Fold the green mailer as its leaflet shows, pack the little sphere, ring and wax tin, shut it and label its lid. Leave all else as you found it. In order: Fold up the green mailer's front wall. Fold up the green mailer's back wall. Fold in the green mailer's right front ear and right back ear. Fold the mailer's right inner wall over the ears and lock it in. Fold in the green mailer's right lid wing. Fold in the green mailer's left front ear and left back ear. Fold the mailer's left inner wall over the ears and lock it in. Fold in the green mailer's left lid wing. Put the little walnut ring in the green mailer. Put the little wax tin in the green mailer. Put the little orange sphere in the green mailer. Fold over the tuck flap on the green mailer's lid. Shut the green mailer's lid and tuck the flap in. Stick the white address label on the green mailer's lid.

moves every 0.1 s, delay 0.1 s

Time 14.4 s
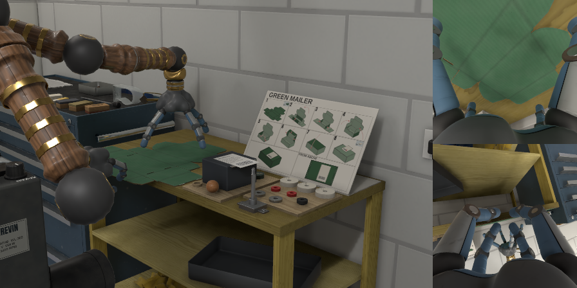C516 R420646654528557577472428563035t500473679i527500679m500527679r473500679e435602502 L466635726500600500431500572196t500641660i640500660m500367666r362500661e408551639

Lt500481513i483500511m500518509r517500510
Lt500473516i483500510m500518508r518500509
Lt500472513i482500508m500519506r518500508
Lt500471512i482500508m500519506r518500507
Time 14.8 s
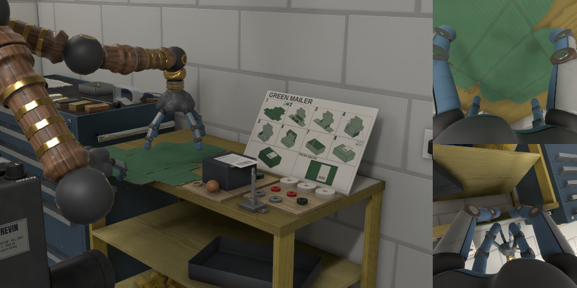C516 R420646654528557577472428563035t500473679i527500679m500527679r473500679e435602502 L466635726500600500431500572196t500614677i623500671m500389678r382500673e408551639

Lt500472509i483500506m500519505r519500506
Lt500479505i486500504m500519503r519500505
Lt500486502i490500502m500519503r516500503
Lt500491501i493500501m500519502r512500502
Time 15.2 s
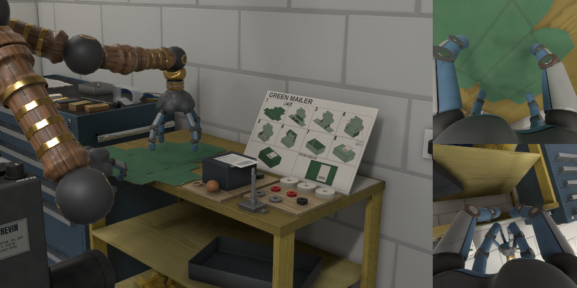C516 R420646654528557577472428563035t500473679i527500679m500527679r473500679e435602502 L466635726500600500431500572148t500581688i603500678m500413683r404500680e408551639

Lt500491500m500519501r509500501
Lt500491499m500518499r507500499
L497501503t500492499m500514499r506500499
R500502502503499497500 L493504514t500491498m500510498r505500499
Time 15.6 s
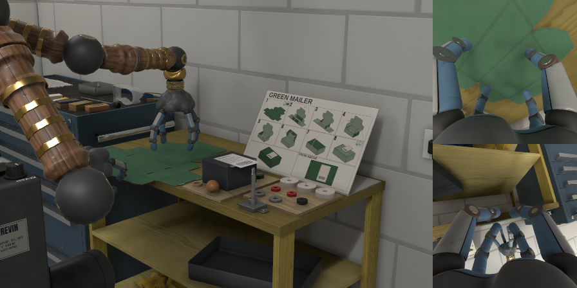C516 R420646654528557577472428563035t500473679i527500679m500527679r473500679e435602502 L466635726500600500431500572114t500569688i598500679m500436684r416500681e408551639

R501504504507498494500 L489507527t500489497m500508498r506500499e500499525
R501505505508498493500e494501493 L486508534t500489497m500506498r506500499e499499531
R500505505508498493500e514492503 L486508535t500488495m500506497r505500498e498500533
R502505507508497493500e530485513 L486510535t500488495m500505497r503500499
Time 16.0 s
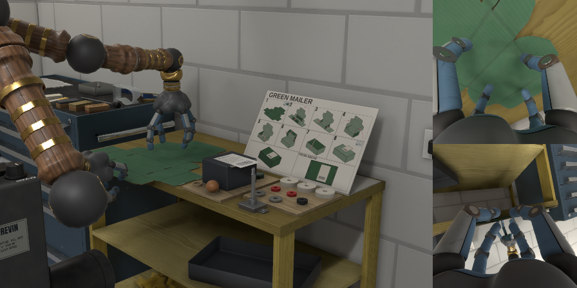C516 R421647656530547583465425556035t500473679i527500679m500527679r473500679e432603500 L462637737500600500431500572092t500556684i598500679m500445682r423500680e408552648

R504505510508497493500e532485519 L487512533t500490495
R504503511506498496500e520493517 L491513521m500502499
R504501512503499498500 L496512507
R504500512 L499510500
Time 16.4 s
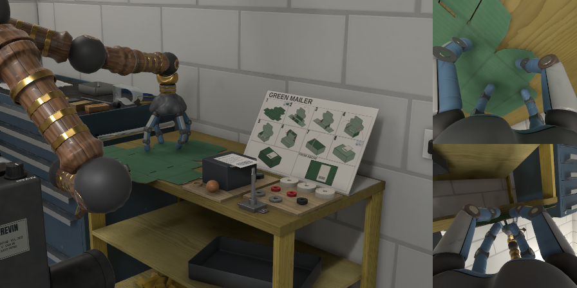C516 R423648660530537588457423547035t500473679i527500679m500527679r473500678e443598506 L458643749500600499431500572076t500545679i598500679m500450679r425500679e406553659

R505500513500500499500 L498509498
R508502517500500499500r497501502 L498509499r501499500
R509502520501500499500r496501503 Lt500499501i499500500m503499501
R509501521r499500501 Lm504499502
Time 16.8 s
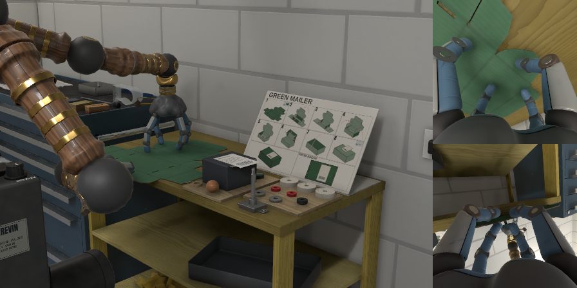C516 R426648666531535588456423546035t500473679i527500679m500527679r473500678e443600511 L458643749500600500431500572075t500545678i598500679m499451678r425500679e405554660

R508501520501500499500 L498509499m505499502
R505501512
hold
hold
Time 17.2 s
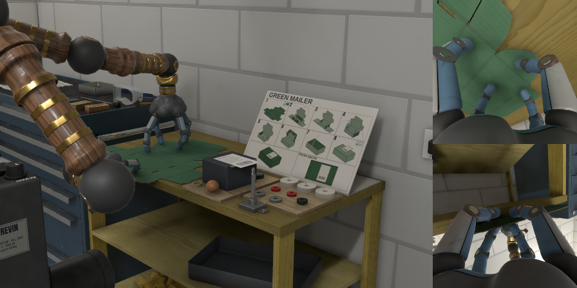C516 R429648673531534589455423545035t500473679i527500679m500527679r472500679e443602516 L458643749500600500430500572075t500544679i597500679m500450679r426499679e406554660

hold
R499499500 L498504499
R499498501 L498499500500500500500
R499498501 L499498504500499500500t500501499m500500499
R499499500 L500499509500498500500t500501499m497500498
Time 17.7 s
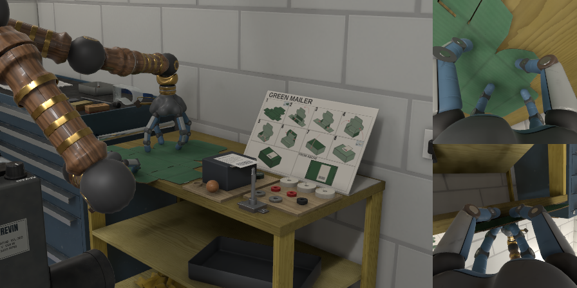C516 R429647673531534589455423545035t500473679i527500679m500527679r472500679e444602516 L458643749500600500430500572075t500544679i597500679m502450680r426499679e406554660

R500499500 L500500509500498500500m495500498
L500501506m498500500
L500501502m500500501
R499501500 Lm501500501
